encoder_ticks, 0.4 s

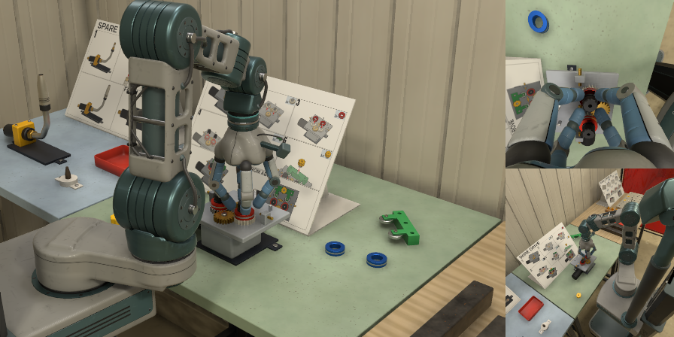R joints 61 -81 -1 126 0 55 -122, 410 -47 954, 0 0 -100, -79 61 0, 32, tips 0 -26 157, 25 0 157, 0 25 158, -25 0 157. Torso joints 575. Base. Camera -474 -1022 1631, 62 66 -42, 73 -68 -1
2743,1125,2038,3478,2048,2676,655,32,0,-26,157,25,0,157,0,25,158,-25,0,157,575,0,0,2048

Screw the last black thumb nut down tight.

2742,1126,2038,3479,2048,2675,667,19,0,-18,157,20,0,157,0,18,158,-20,0,157,575,0,0,2048
